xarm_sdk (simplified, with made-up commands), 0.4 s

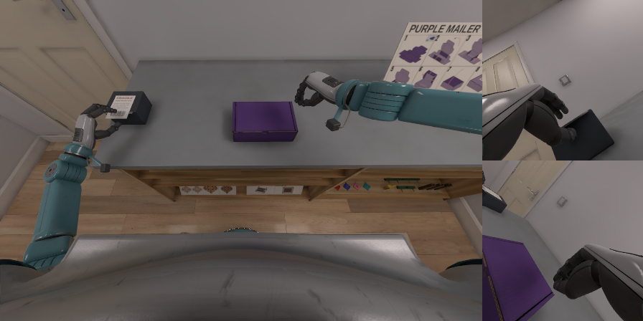R 555 -186 913, 37 20 -91, 79 44 42, 0, tips 15 40 123, 21 50 125, 5 49 125. L 547 446 841, 84 -25 -48, -50 0 -87, 31, tips 15 -24 125, 21 -70 126, 4 -70 126. Base. Head 0 63. Camera 157 0 1278, 45 0 -89, 0 -100 0
right.set_servo_cartesian([555.5, -185.7, 912.5, 155.2, 0.0, 119.0])
right.set_gripper_position(0)
right.move_thumb(14.7, 40.4, 123.2)
right.move_index(21.0, 50.5, 125.1)
right.move_middle(4.6, 49.0, 124.9)
left.set_servo_cartesian([546.9, 446.3, 840.7, -119.1, -7.3, -102.5])
left.set_gripper_position(276)
left.move_thumb(14.7, -23.8, 124.6)
left.move_index(21.5, -70.2, 125.8)
left.move_middle(3.8, -69.7, 125.6)
base.move(0.0, 0.0, 0.0)
head.move(0.0, 63.1)

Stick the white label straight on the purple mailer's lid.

right.set_servo_cartesian([555.4, -185.8, 912.7, 155.1, 0.0, 119.0])
right.move_thumb(15.4, 42.6, 123.0)
right.move_index(21.4, 48.3, 125.0)
right.move_middle(4.6, 48.8, 124.9)
left.set_servo_cartesian([563.5, 447.4, 839.2, -119.1, -7.3, -102.4])
left.set_gripper_position(277)
left.move_thumb(14.5, -23.4, 124.2)
left.move_index(22.2, -70.4, 125.7)
left.move_middle(3.8, -70.4, 125.4)
base.move(0.0, -0.1, 0.0)
